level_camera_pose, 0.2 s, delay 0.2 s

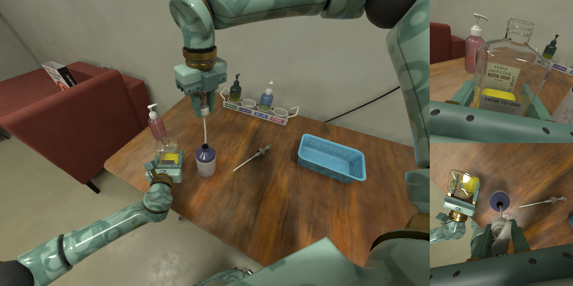R -29 255 350, 1 100 0, 82 0 58, 29. L -171 476 373, -2 13 99, 100 2 2, 72. Base. Head -20 48. Camera 556, 0 74 67, 100 0 0
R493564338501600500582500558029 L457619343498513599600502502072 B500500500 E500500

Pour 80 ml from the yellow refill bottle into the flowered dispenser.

R496564337501600500583500556024 L457618343498513599600502502066 E501500
